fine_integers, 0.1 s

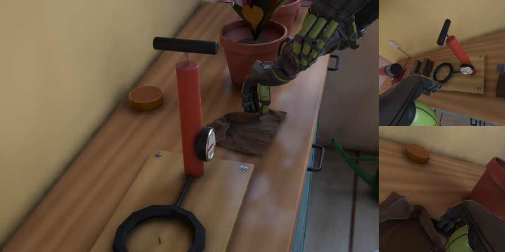R 426 -345 25, 14 3 -99, 18 -98 0, 32, tips 15 23 124, 21 70 125, 4 70 125, -13 71 121, -27 73 109. L 418 -85 305, 0 0 -100, -100 0 0, 96, tips 15 12 123, 21 -106 124, 4 -106 125, -13 -107 122, -28 -104 102. Camera 910 589 700, -26 -79 -56, -93 35 -6
42568,-34540,2475,-31088,-2762,-2195,3197,1520,2311,12435,2106,6995,12513,372,7022,12529,-1264,7118,12146,-2708,7302,10914,41814,-8498,30529,-22204,22220,40,9600,1501,1197,12309,2112,-10564,12424,396,-10617,12530,-1257,-10691,12154,-2816,-10435,10223

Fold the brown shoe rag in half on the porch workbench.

42577,-34549,2480,-31089,-2767,-2184,2322,1520,2811,12435,2106,6595,12513,372,6522,12529,-1264,6619,12146,-2708,6802,10915,41835,-8497,30526,-22207,22221,52,9600,1501,1197,12309,2112,-10564,12424,396,-10617,12530,-1257,-10691,12154,-2817,-10435,10223
